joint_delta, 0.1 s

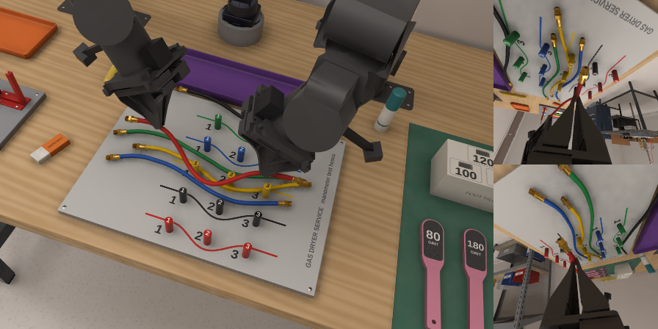R joints 35 20 85 48 67 -38, 398 -13 914, 12 56 -82, -98 20 0, 5. L joints 13 14 92 58 61 -62, 419 166 910, 11 -53 -84, 98 19 1, 4. Camera 751 189 1372, -58 -9 -81, -29 95 10

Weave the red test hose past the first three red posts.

R494595362525523541495 L481554425504515535496
